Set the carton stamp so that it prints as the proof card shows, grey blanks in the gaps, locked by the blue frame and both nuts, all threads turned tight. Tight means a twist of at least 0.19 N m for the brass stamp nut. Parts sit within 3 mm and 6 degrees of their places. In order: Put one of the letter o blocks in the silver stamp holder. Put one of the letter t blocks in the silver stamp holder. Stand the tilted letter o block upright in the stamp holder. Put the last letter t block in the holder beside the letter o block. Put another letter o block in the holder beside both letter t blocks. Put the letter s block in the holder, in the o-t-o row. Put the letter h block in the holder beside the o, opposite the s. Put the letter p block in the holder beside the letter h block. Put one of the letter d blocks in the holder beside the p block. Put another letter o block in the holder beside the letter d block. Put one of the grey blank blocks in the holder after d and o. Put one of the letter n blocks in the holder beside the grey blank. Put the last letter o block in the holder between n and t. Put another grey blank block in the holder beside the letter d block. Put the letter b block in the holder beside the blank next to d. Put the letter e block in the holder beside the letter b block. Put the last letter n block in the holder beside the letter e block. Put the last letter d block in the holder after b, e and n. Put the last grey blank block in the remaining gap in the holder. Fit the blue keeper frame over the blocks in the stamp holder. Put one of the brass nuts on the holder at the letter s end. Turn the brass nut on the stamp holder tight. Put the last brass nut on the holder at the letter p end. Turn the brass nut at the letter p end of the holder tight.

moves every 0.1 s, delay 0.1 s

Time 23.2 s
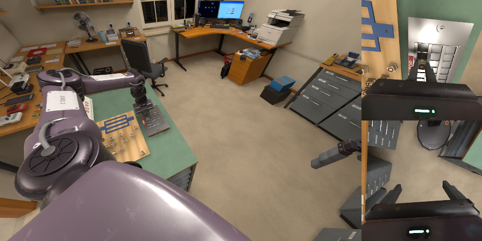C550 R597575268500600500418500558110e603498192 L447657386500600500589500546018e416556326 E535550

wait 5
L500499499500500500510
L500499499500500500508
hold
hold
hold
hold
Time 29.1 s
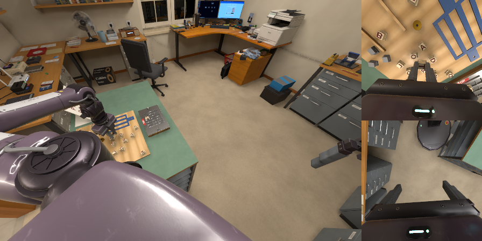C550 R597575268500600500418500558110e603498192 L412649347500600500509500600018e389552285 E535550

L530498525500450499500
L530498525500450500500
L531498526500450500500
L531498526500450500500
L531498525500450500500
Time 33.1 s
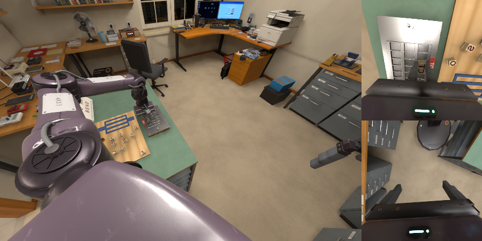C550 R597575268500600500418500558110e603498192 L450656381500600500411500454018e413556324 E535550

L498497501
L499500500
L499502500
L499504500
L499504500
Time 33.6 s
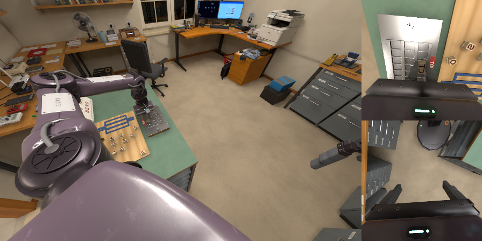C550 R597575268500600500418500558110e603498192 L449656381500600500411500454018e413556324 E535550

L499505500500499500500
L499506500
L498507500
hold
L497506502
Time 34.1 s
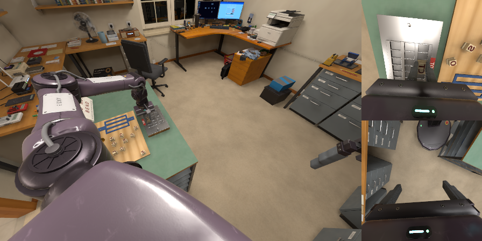C550 R597575268500600500418500558110e603498193 L450657381500600500412500453018e413557325 E535550

hold
hold
L498501500
L499497499501501500500
L499496500
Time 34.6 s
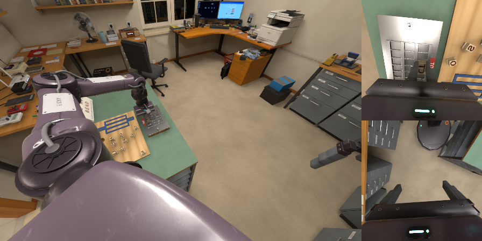C550 R597575268500600500418500558110e603498192 L450657381500600500411500454018e413556324 E535550

L499497500
L499500499
L499503499
L499504499
L499505499
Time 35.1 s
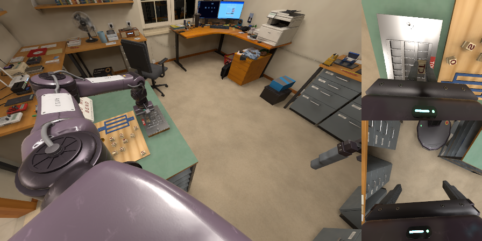C550 R597575268500600500418500558110e603498192 L449657381501600500411501454018e412557324 E535550

L499506500
L498506501
L498507501
L498507500
hold
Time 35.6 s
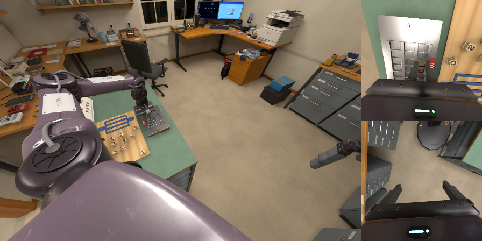C550 R597575268500600500418500558110e603498193 L450657381501600500411500454018e413557325 E535550

hold
L499502499
L499497499
hold
L499498500
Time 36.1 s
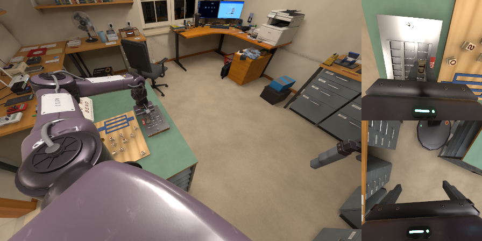C550 R597575268500600500418500558110e603498191 L450656381500600500411500454018e413557323 E535550

L499500499
L499502499
L499504499
L499505499
L499506499
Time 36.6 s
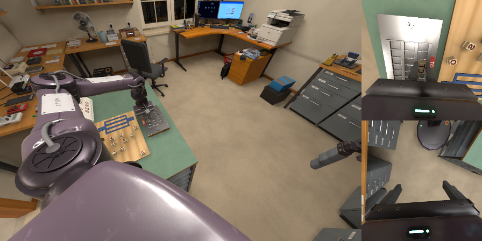C550 R597575268500600500418500558110e603498192 L449657381501600500411501454018e412557324 E535550

L499506500
L498507500
L498507501
hold
hold
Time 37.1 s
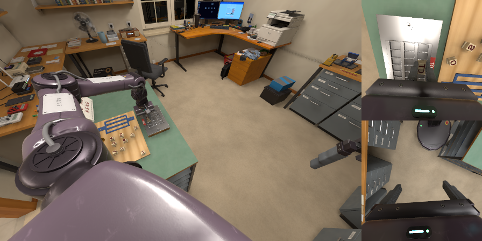C550 R597575268500600500418500558110e603498193 L450657382500600500411500454018e413557325 E535550

L499501500
L500494499500499500500
L499490500
L499489499
L500489498
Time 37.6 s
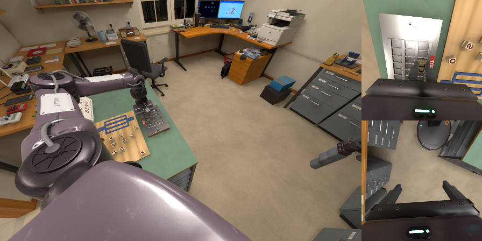C551 R597575267500600500418500558110e603498191 L449654381501600500412500453018e412556323 E535550

L501489498
L500493498
L500498499
hold
hold
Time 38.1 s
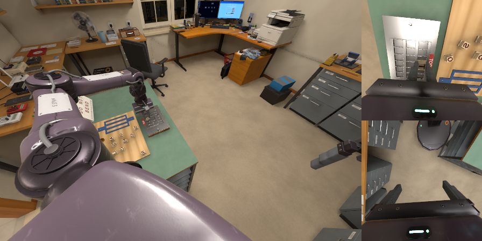C550 R597575268500600500418500558110e603498191 L449652381501600500412500453018e412556323 E535550

hold
hold
L500503498
L500508498
L500510498
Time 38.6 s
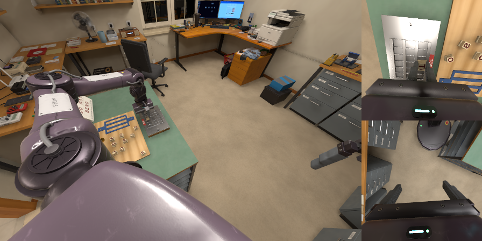C550 R597575268500600500418500558110e603498191 L449654381500600500412500453018e412556323 E535550

L500509499
L501508499
L501507498
L500505498
L500505499e503498503
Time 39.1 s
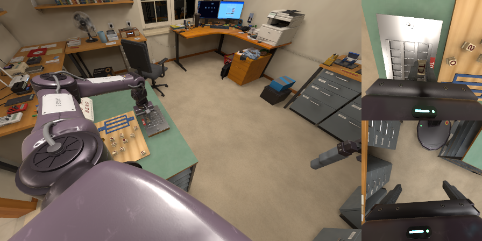C550 R597575268500600500418500558110e603498192 L450657381501600500411500454018e413557325 E535550

L500506499
L500507499
hold
hold
L500501499
L500497499501501500500
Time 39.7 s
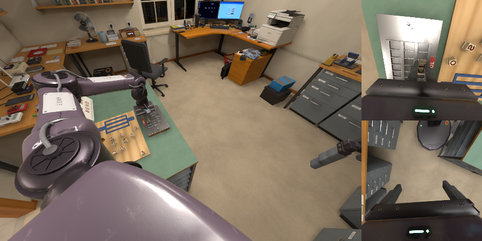C550 R597575268500600500418500558110e603498193 L450657381500600500411500454018e413556325 E535550

L499496500
L499496500500500500500
L500499499
L501502498
L500503498
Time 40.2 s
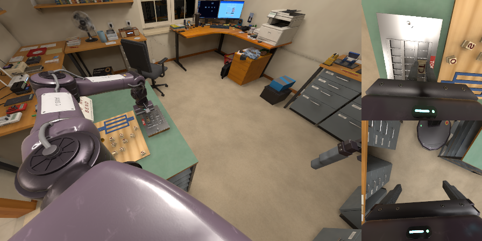C550 R597575267500600500418500558110e603498191 L450656381500600500411500454018e413556324 E535550

L499503500
L499504501
L498505501
L499505500
L499506500
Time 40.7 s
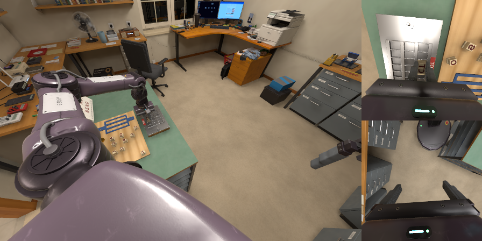C550 R597575268500600500418500558110e603498192 L450657381500600500411500454018e413556325 E535550

hold
hold
L499501499
L499497498
L499496499
hold
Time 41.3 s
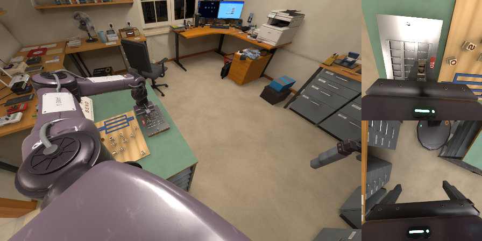C550 R597575268500600500418500558110e603498191 L450656381500600500411500454018e413556324 E535550

L500499499
L500501498
L500503499
L500504499
L499504500
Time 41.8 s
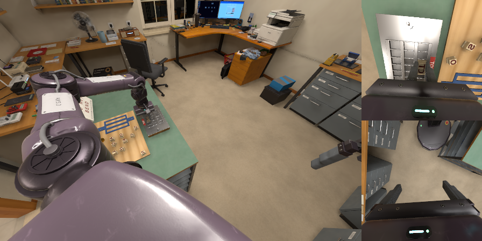C550 R597575268500600500418500558110e603498191 L450657381500600500411500454018e413556324 E535550

L499505500
hold
L499506500
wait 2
L499502500
L499498500
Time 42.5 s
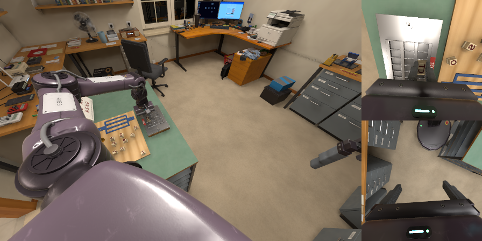C550 R597575268500600500418500558110e603498193 L450657382500600500411500454018e413556325 E535550

L499495500
L499494500
L500495498
hold
hold
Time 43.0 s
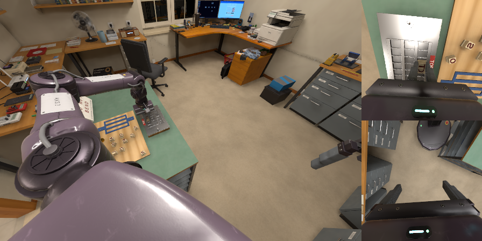C550 R597575267500600500418500558110e603498191 L449655381500600500411500454018e413556324 E535550

hold
hold
L500500499500499500500
L500501498
L500502498
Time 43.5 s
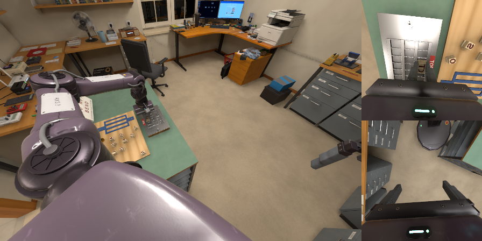C550 R597575268500600500418500558110e603498191 L449656381500600500412500453018e413556324 E535550

L500503498
L500503499
L500503499
L500505500
L500505500
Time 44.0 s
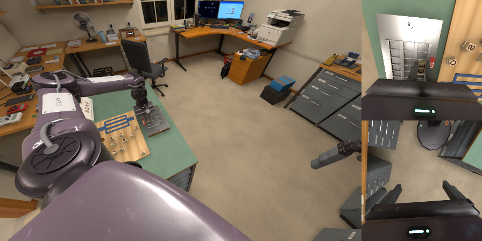C550 R597575268500600500418500558110e603498192 L449657381500600500411500454018e413556325 E535550

L499506500
hold
hold
L499497500
L501487499
L510479495
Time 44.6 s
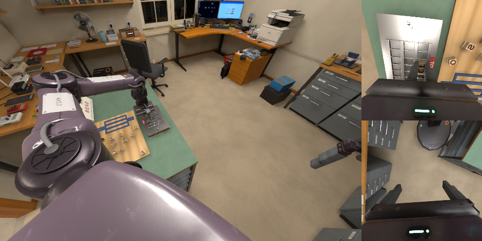C550 R597575268500600500418500558110e603498192 L449656381500600500411500453018e413556324 E535550

L520478489
L527485486
L528494486500501500500
L521503491
L509508496
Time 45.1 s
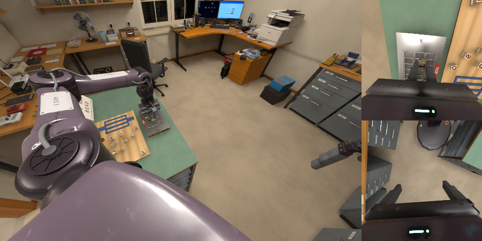C550 R597575268500600500418500558110e603498192 L462650376500600500411500454018e414555325 E535550

L502506498
hold
hold
hold
hold
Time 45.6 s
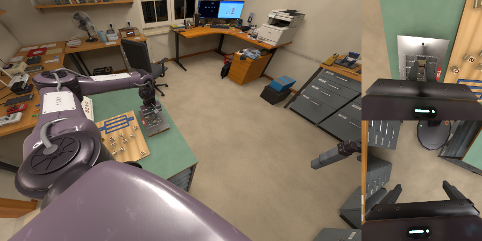C550 R597575267500600500418500558110e603498191 L462651375500600500411500454018e415556325 E535550

hold
hold
hold
L500504498
L500508497e504500504
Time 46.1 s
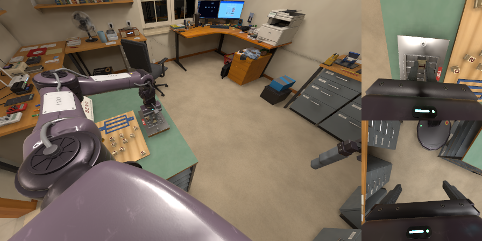C550 R597575268500600500418500558110e603498191 L462652375500600500411500454018e415556325 E535550

L500509498e504499503
L501507499
L501505499
L500502498
L500500498
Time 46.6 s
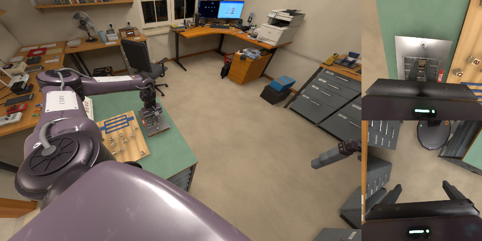C550 R597575268500600500418500558110e603498191 L462656375500600500411500454018e416556326 E535550

hold
hold
L501500499
L501502499
L501503498
L500503498
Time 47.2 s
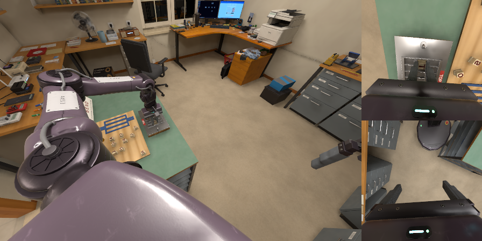C550 R597575268500600500418500558110e603498191 L463657375500600500411500454018e416556326 E535550

L500503498
L500502499
L500501499
hold
hold
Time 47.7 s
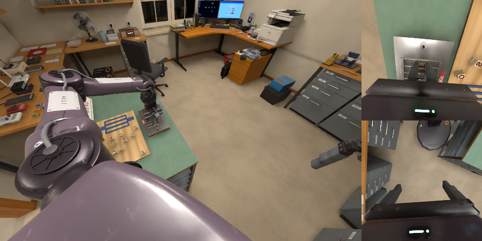C550 R597575268500600500418500558110e603498191 L463658375500600500411500454018e416556327 E535550

hold
L500500499500500500510
L500500499500500500508
hold
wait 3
L500492498
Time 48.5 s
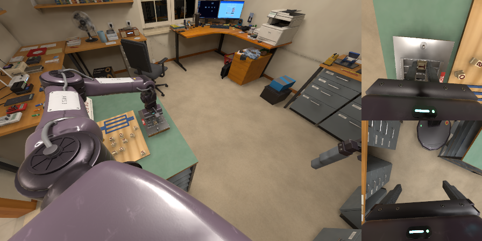C550 R597575268500600500418500558110e603498191 L463659375500600500411500454026e417556327 E535550

L500481498
L500474498500504500500
L499473497498513499500
L498480496495524498500
L497491495492535499500
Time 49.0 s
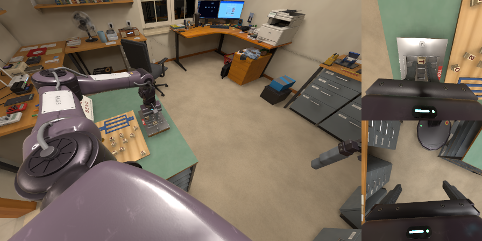C550 R597575267500600500418500558110e603498191 L462649375501600499407500462026e414555325 E535550

L497498495490541500500e519495514
L496500494489542501500e526488517
L494499494488543503500e532487519
L493499495488543505500e537491520
L492498495489543507500e539491518
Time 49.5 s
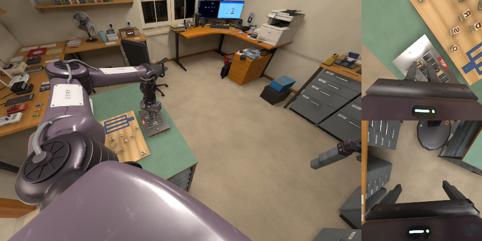C550 R597574267500600500418500558110e603497191 L459647372490597479409500542026e428549333 E535550

L492498495490543509500e541488516
L491499497491543512500e538488512
L490498499493542513500e534491509
L491497500495542514500e528491506
L492497501497543515500e523492504
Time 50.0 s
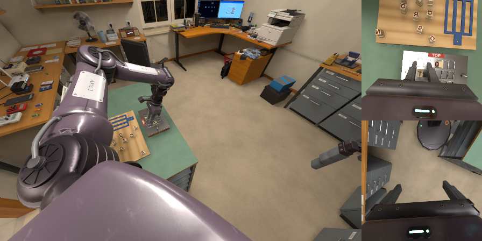C550 R597575267500600500418500558110e603498191 L454647372454588485469499595026e445543339 E535550

L493498502499543515500
L494498504502542514500
L496497504504542513500e501499500
L497497505506542512500e487504498
L498498505508540510500e478512497
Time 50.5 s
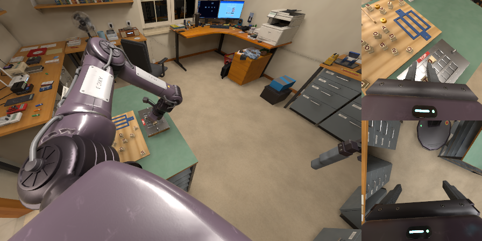C550 R597575267500600500418500558110e602498191 L451646374439571534548500588026e445542339 E535550

L499498504509537508500e469516494
L500502505509531507500e470516492
L499508507509522506500e479518494
L498513507507513504500e487516496
L498514506e491513497
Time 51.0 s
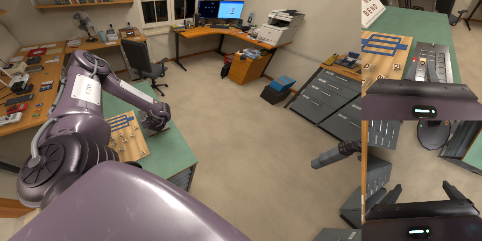C550 R597574268500600500418500558110e603498191 L451648378460556573588500548026e433550336 E535550

L499510504e495508498
L499504501
hold
hold
hold
